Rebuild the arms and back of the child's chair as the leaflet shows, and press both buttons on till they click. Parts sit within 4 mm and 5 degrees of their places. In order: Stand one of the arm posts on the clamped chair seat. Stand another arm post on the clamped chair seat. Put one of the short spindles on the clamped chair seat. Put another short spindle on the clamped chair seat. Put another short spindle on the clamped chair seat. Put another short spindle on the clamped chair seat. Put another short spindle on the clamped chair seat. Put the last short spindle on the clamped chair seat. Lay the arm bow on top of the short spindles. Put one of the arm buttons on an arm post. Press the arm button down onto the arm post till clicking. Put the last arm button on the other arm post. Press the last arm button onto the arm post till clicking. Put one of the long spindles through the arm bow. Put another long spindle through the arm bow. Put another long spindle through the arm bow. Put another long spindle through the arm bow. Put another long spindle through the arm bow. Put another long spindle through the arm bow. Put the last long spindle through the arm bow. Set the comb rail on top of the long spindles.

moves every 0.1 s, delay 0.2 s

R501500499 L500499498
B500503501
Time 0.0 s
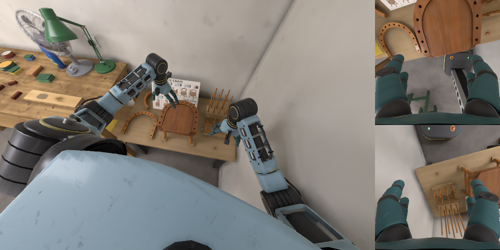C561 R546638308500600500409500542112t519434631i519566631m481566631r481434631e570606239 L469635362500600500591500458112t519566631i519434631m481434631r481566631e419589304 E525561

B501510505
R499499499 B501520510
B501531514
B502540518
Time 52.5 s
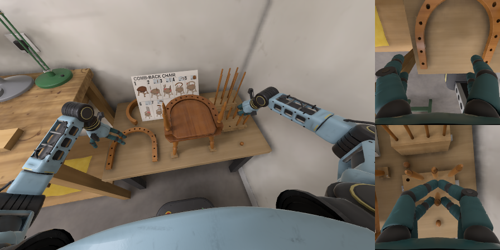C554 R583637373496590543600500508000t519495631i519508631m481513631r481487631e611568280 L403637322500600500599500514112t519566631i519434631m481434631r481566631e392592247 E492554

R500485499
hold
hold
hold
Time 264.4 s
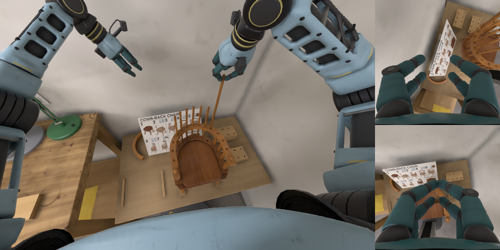C554 R530556342496588548600500508000t519495631i519508631m481510632r481488632e597542297 L445568371542588523549500413042t518529631i519471631m481471631r481529631e409542285 E492554

hold
hold
R501503498
R501506497
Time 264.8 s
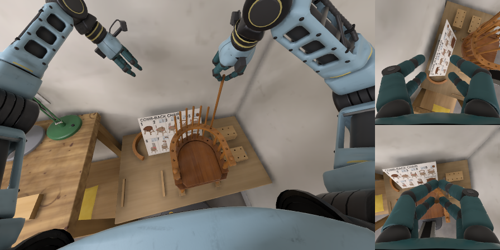C554 R530556342496588548600500508000t519495631i519508631m481510632r481488632e597542297 L445568371542588523549500413042t518529631i519471631m481471631r481529631e409542285 E492554

R501508497
R501508497
R500506498
hold
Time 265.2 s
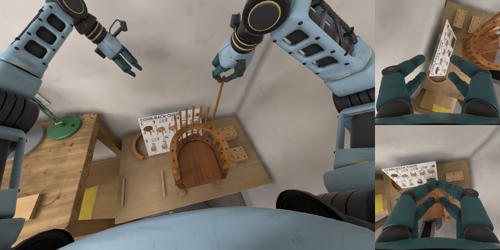C554 R530558342496588548600500508000t519495631i519508631m481510632r481488632e598543296 L445568371542588523549500413042t518529631i519471631m481471631r481529631e409542285 E492554

hold
hold
hold
R500507498
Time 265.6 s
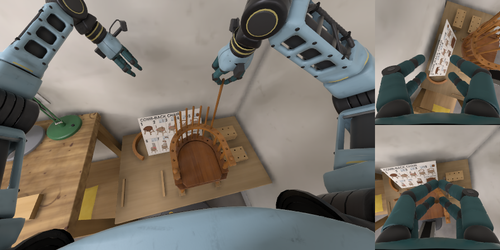C554 R530560342496588548600500508000t519495631i519508631m481510632r481488632e599544296 L445568371542588523549500413042t518529631i519471631m481471631r481529631e409542285 E492554

R500517498
R501531498
R501542498
R502551499
R502555499e510519491
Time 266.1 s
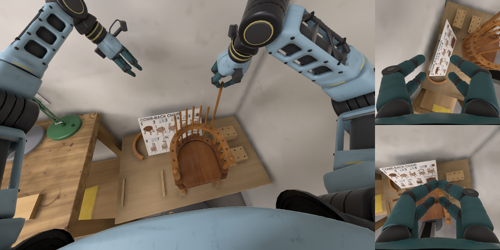C554 R530566342496588548600500507000t519495631i519508631m481510632r481488632e600548295 L445568371542588523549500413042t518529631i519471631m481471631r481529631e409542285 E492554

R501552498
R501546498
R501538498
R500532498
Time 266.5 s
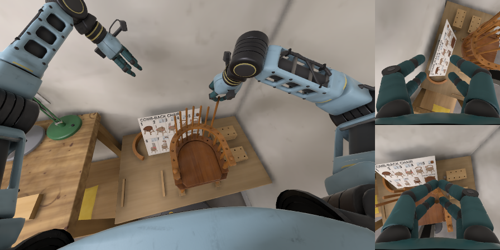C554 R531583342497588548600500507000t519495631i519508631m481510632r481488632e603553292 L445568371542588523549500413042t518529631i519471631m481471631r481529631e409542285 E492554

R500526498
R500521498
R500514498
hold
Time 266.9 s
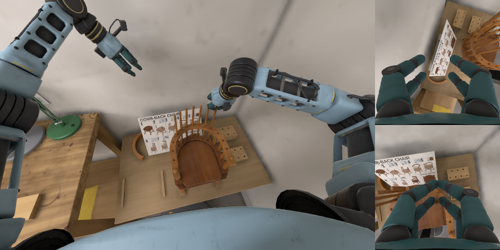C554 R531594342497588548600500507000t519495631i519508631m481510632r481488632e604557291 L445568371542588523549500413042t518529631i519471631m481471631r481529631e409542285 E492554

hold
hold
R500499499r500507497 L509500494
Rt500498500i500500499m500496498r500504498 L519500490
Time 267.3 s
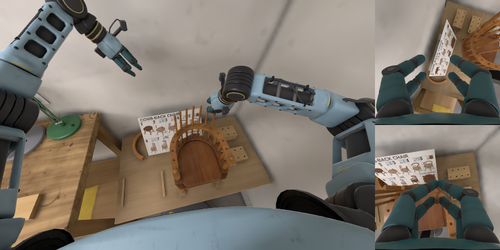C554 R531597342496588548600500508000t519495631i519508631m481510632r481488632e605558291 L445568371542588523549500413042t518529631i519471631m481471631r481529631e409542285 E492554

Rt500491500i500506500m500503499r500498499 L534499484
R500498499t500487500i500510500m500508499r500494499 L546499479
R500490499m500508499r500494499 L553499476
R499481500r500495500 L554500475
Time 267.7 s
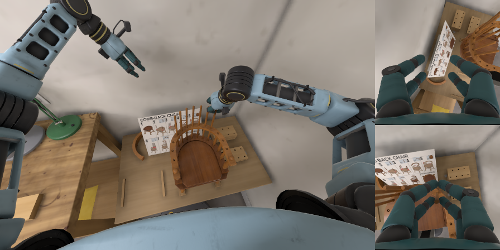C554 R531597342496588548600500508004t519490631i519510630m481511632r481487631e605558291 L452568368542588524549500413042t518529631i519471631m481471631r481529631e407543284 E492554

R493471505 L545499479e505501502
R485466513m500501500r500499500e481487518 L534499484e506498504
R472474524 L519499490
R461485534
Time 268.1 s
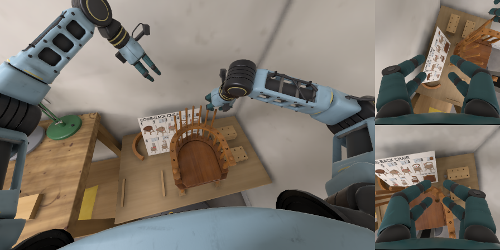C554 R530592342496588548600500507020t519482631i519518631m481518631r481482631e603556292 L467568361541588524549500413042t518529631i519471631m481471631r481529631e408544285 E492554

R453497539
R451501541
R453502539
R457502536
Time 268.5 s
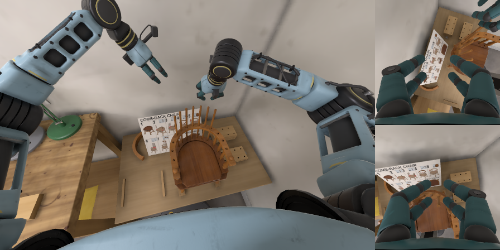C554 R518586354497588547600500507020t519482631i519518631m481518631r481482631e587554303 L472568359542588523549500413042t518529631i519471631m481471631r481529631e409544285 E492554

R466501528e459496513
R475501520e471495508
R486501511
R493500505
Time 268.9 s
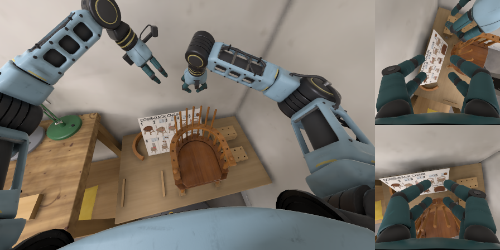C554 R505587366497588547600500507020t519482631i519518631m481518631r481482631e573553308 L472568359542588523549500413042t518529631i519471631m481471631r481529631e409544285 E492554

hold
hold
hold
B501499500
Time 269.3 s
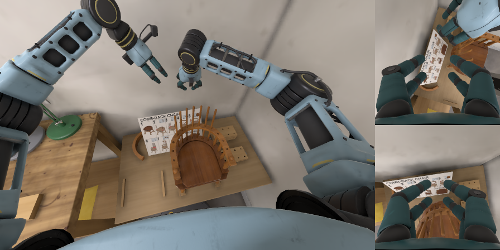C554 R502587368497588548600500507020t519482631i519518631m481518631r481482631e571553308 L472568359542588523549500413042t518529631i519471631m481471631r481529631e409544285 E492554

B505493497
B514482493
B523470489
B530461486
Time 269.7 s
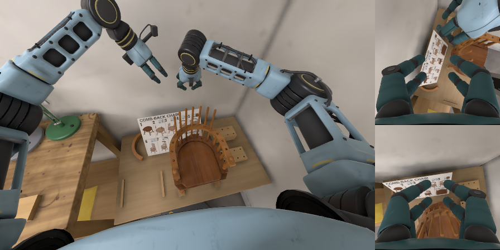C554 R502586369497588548600499508020t519482631i519518631m481518631r481482631e573553310 L472567360542587524549500413042t518529631i519471631m481471631r481529631e411544287 E492554

B533455484
B533455483
B530460485
R497496494 B524469488
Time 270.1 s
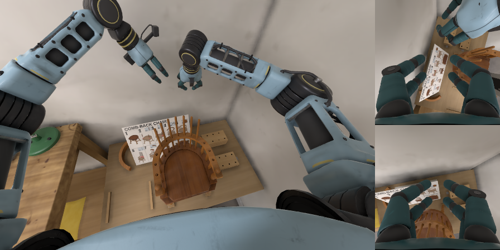C555 R502587368496588547600500507020t519482631i519518631m481518631r481482631e571553307 L472568359542588523549500413042t518529631i519471631m481471631r481529631e408544284 E492554

B515480493
hold
hold
hold
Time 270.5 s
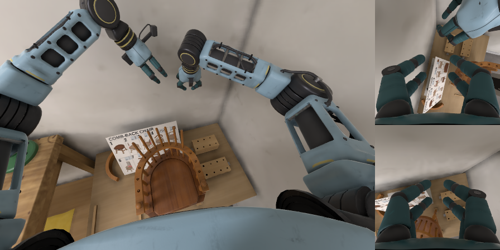C555 R501587367496588548600500508020t519482631i519518631m481518631r481482631e570552307 L471568358541588523549500413042t518529631i519471631m481471631r481529631e406544283 E492554

hold
hold
hold
hold
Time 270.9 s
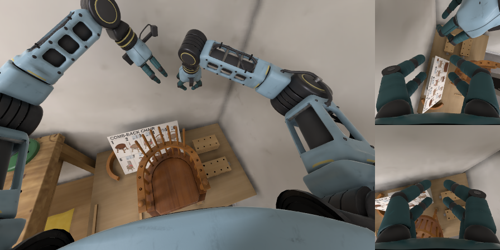C554 R502587368497588548600500508020t519482631i519518631m481518631r481482631e572553309 L472568359542588523549500413042t518529631i519471631m481471631r481529631e409544286 E492554

hold
hold
hold
hold
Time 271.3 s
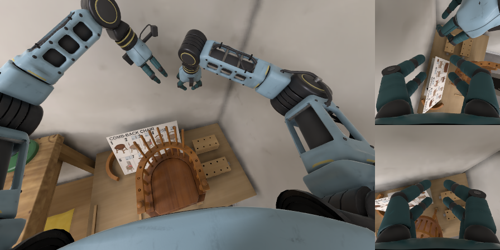C554 R502587368496588548600500508020t519482631i519518631m481518631r481482631e572553308 L472568359542588523549500413042t518529631i519471631m481471631r481529631e409544285 E492554

hold
L493506496500503501500t500499500i500501500m500501500r500499500
L484514492501508502500t500493499i500510498m500510498r500489498
L471526487502513504500t500498500i500502500m500502500r500498500
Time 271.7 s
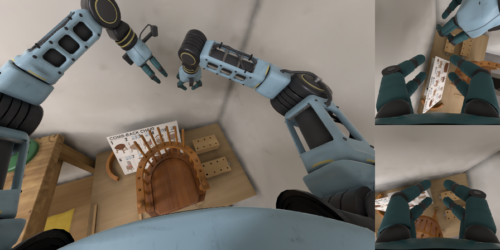C554 R502587368496588548600500508020t519482631i519518631m481518631r481482631e571553308 L471568359542588523548500413042t518529631i519471631m481471631r481529631e408544285 E492554

L461535483502518506500t500492498i500513497m500512497r500487497
L454542480503522507500t500502501i500497501m500497501r500503501
L451546479502524507500r500504501
L450547478502524507500
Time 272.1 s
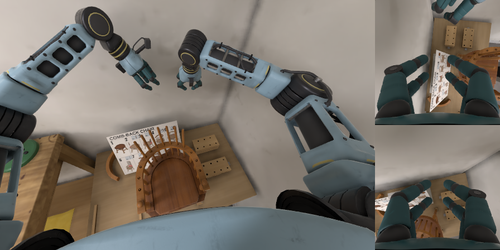C554 R502587368496588548600500508020t519482631i519518631m481518631r481482631e572553308 L460578355541590518532505405027t518523630i519479629m481479629r481520630e401550280 E492554

L450547478502524508500t500502500
L450547478503524508500e479513478
L450547478503524508500e481511478
L450547478503524508500
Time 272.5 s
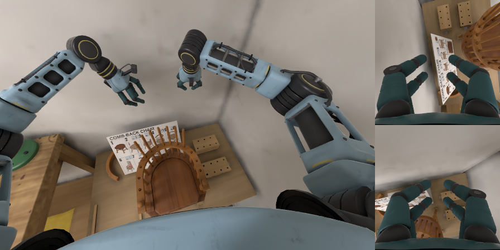C554 R502587368496588548600500508020t519482631i519518631m481518631r481482631e572553308 L444594348537592511505509401037t518527631i519473631m481473631r481527631e392556272 E492554

L450547478502524508500
L450547478502524508500
L450547478502524508500
L450546478503524508500
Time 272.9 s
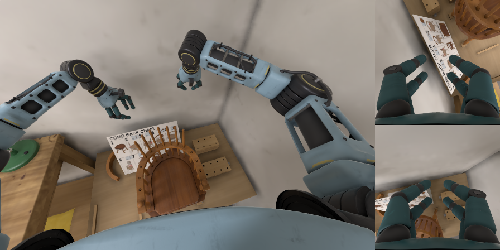C554 R502587368496588548600500508020t519482631i519518631m481518631r481482631e572553308 L427610341531595504477512403038t518527631i519473631m481473631r481527631e387560265 E492554

L450546478503524508500
L451546478503524508500
L451547478503524508500
L451547478503524508500
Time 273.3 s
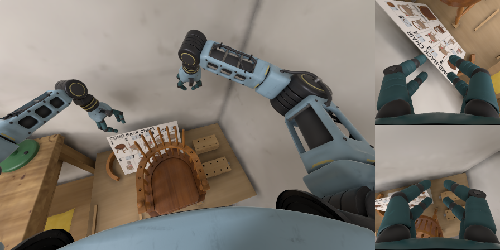C554 R502587368496588548600500508020t519482631i519518631m481518631r481482631e572553308 L410626334524597500451512414038t518527631i519473631m481473631r481527631e383563259 E492554

L450547478503524508500e496506490
L451546477503524508500
L450546478503524508500
L450546477503524509500
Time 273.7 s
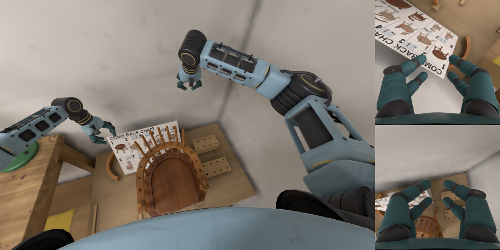C554 R502587368496588548600500508020t519482631i519518631m481518631r481482631e572553308 L394641327516599498428510431038t518527631i519473631m481473631r481527631e382565254 E492554

L451546478503524508500
L453545478503524508500
L456542480503522508500
L464534483503518507500
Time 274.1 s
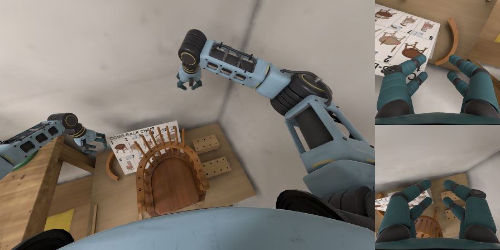C554 R502587368496588548600500508020t519482631i519518631m481518631r481482631e572553309 L377657320507600498412505453038t518527631i519473631m481473631r481527631e382569252 E492554

L473524487502513505500
L485513492502508503500
L494506496501504502500
hold
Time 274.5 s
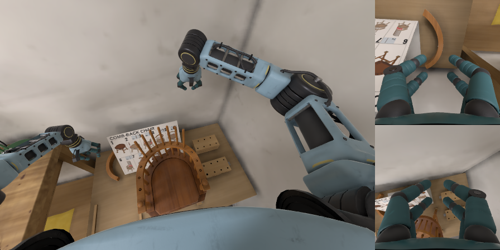C554 R502587368497588548600500508020t519482631i519518631m481518631r481482631e572553309 L366667316501600500405501470038t518527631i519473631m481473631r481527631e383573252 E492554

hold
hold
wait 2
L501498500
L502498500
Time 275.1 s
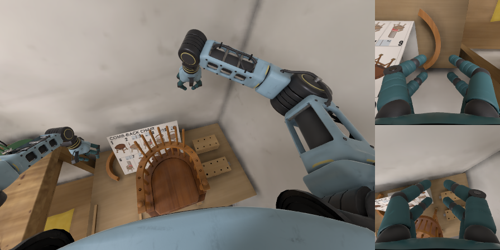C554 R502587368497588548600500508020t519482631i519518631m481518631r481482631e572553309 L366667316500600500404500471038t518527631i519473631m481473631r481527631e383573251 E492554

hold
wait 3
R501503499e499504500 L501502499e501503503
R502509499e499510500 L501508499e501509503
R502518499e499518500 L501517499e501518503
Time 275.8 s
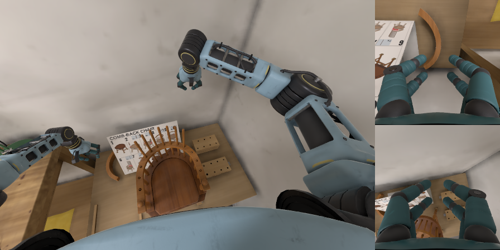C554 R502587368497588548600500508020t519482631i519518631m481518631r481482631e572553309 L366667316500600500404500471038t518527631i519473631m481473631r481527631e383573252 E492554

R502525499e499525500 L501525499e502526503
R501532499e499530500 L501532499e504531504
R501531499e499530500 L501531499e504531504
R501529499e499528500 L501528499e503529503
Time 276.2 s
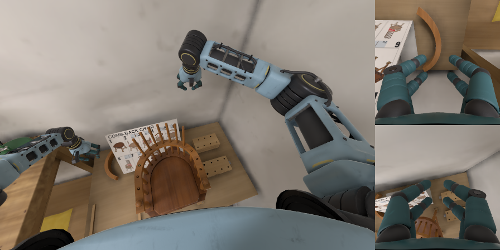C554 R502587368497588548600500508020t519482631i519518631m481518631r481482631e572553309 L366668316500600500404500471038t518527631i519473631m481473631r481527631e383573252 E492554

R501527499e499527500 L501526499e502528502
R501526498e499527500 L501525499e501528502
R501526498e498528500 L501525499e501528502
R501525499e498527500 L501525499e501527502
